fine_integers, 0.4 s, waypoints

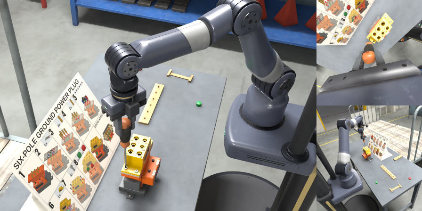R 442 400 1126, -1 0 -100, -57 -82 0, 31. Base. Camera 187 1100 1893, 17 -72 -68, -96 -27 4
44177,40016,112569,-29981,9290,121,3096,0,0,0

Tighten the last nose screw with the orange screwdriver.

44515,40087,112381,-22126,22283,83,2126,-13,-6,1
